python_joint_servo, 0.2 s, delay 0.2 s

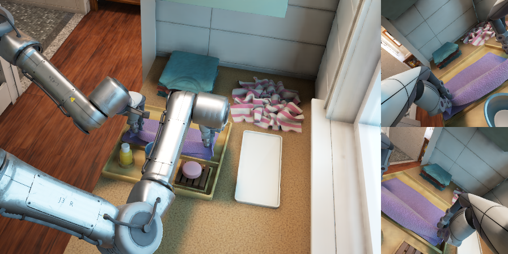R joints 27 38 -16 89 45 -66 0, 711 -363 76, 2 2 -100, 93 36 3, 0, tips 16 34 134, 25 49 134, 7 49 134, -11 46 60. L joints 75 0 -94 74 39 -88 121, 630 -171 74, 5 2 -100, -93 -35 -6, 0, tips 17 -39 134, 26 -52 135, 7 -55 135, -11 -47 60. Torso joints 828. Base. Camera -78 -802 943, 62 39 -68, 57 -82 5
right.servo_j([0.473, 0.664, -0.283, 1.556, 0.784, -1.144, -0.008])
right.gripper.move(0.000)
right.move_thumb(0.016, 0.034, 0.134)
right.move_index(0.025, 0.049, 0.134)
right.move_middle(0.007, 0.049, 0.134)
right.move_ring(-0.011, 0.046, 0.060)
left.servo_j([1.316, 0.005, -1.643, 1.294, 0.681, -1.535, 2.105])
left.gripper.move(0.000)
left.move_thumb(0.017, -0.039, 0.134)
left.move_index(0.026, -0.052, 0.135)
left.move_middle(0.007, -0.055, 0.135)
left.move_ring(-0.011, -0.047, 0.060)
torso.move(0.828)
base.move(0.000, 0.000, 0.000)

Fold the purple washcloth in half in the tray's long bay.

right.servo_j([0.559, 0.597, -0.331, 1.367, 0.767, -1.058, -0.059])
right.move_thumb(0.021, 0.075, 0.114)
right.move_index(0.018, 0.031, 0.125)
right.move_middle(0.004, 0.033, 0.123)
left.servo_j([1.301, -0.008, -1.685, 1.141, 0.683, -1.399, 2.050])
left.move_thumb(0.023, -0.080, 0.113)
left.move_index(0.019, -0.031, 0.124)
left.move_middle(0.004, -0.036, 0.123)
